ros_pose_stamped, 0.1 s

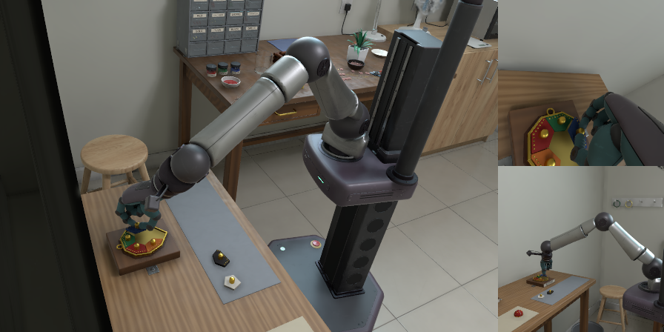R 677 219 37, 1 0 -100, 82 -57 1, 1, tips 18 35 106, 19 57 108, 7 44 64, -10 43 57, -22 42 52. Camera 699 938 721, -29 -77 -57, -96 27 11
pose: {position: {x: 0.6773, y: 0.2192, z: 0.0372}, orientation: {x: 0.886, y: 0.463, z: 0.004, w: 0.005}}
gripper: {position: 0.0010}
thumb: {thumb_x: 0.0178, thumb_y: 0.0346, thumb_z: 0.1061}
index: {index_x: 0.0189, index_y: 0.0572, index_z: 0.1081}
middle: {middle_x: 0.0068, middle_y: 0.0441, middle_z: 0.0643}
ring: {ring_x: -0.0098, ring_y: 0.0427, ring_z: 0.0571}
little: {little_x: -0.0219, little_y: 0.0416, little_z: 0.0520}

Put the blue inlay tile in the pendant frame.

pose: {position: {x: 0.6766, y: 0.2192, z: 0.0312}, orientation: {x: 0.888, y: 0.459, z: 0.007, w: 0.014}}
gripper: {position: 0.0000}
thumb: {thumb_x: 0.0184, thumb_y: 0.0384, thumb_z: 0.1046}
index: {index_x: 0.0194, index_y: 0.0535, index_z: 0.1064}
middle: {middle_x: 0.0068, middle_y: 0.0441, middle_z: 0.0642}
ring: {ring_x: -0.0099, ring_y: 0.0429, ring_z: 0.0571}
little: {little_x: -0.0216, little_y: 0.0416, little_z: 0.0519}
